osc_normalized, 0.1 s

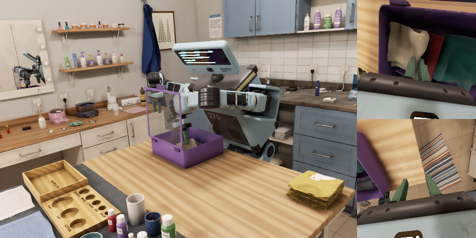R 307 -376 188, -1 0 -100, 0 -100 0, 45. L 382 4 87, 11 42 -90, 1 -91 -42, 10. Base. Camera 1238 1123 619, -57 -78 -27, -79 60 -7

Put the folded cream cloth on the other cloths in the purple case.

[0.000, 0.000, 0.000, 0.000, 0.000, 0.000, 0.18, 0.001, -0.029, -0.014, 0.014, 0.000, 0.001, 0.90, 0.000, 0.000, 0.000]
